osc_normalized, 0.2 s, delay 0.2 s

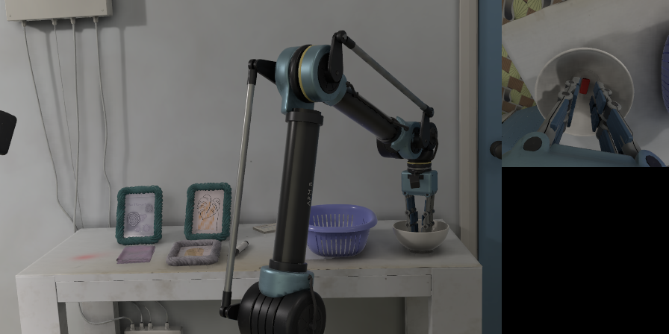R 870 113 62, -1 -1 -100, -25 97 0, 25. Camera -573 -937 518, 63 76 -15, 77 -64 -5

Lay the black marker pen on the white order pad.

[-0.122, 0.124, 0.199, 0.004, -0.003, 0.024, 0.58]
